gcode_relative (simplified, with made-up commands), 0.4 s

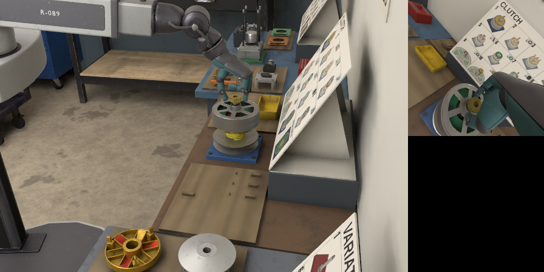R 682 -12 164, -8 -1 -100, 100 -3 -8, 20, tips 15 21 122, 15 75 123, 6 37 87, -9 32 78, -18 32 70. Base. Camera 606 -1083 660, -1 87 -50, 100 -1 -4

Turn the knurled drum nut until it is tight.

G91 G1 X-1.1 Y0.0 Z-1.0 A-0.3 B0.4 C48.6 S19.5
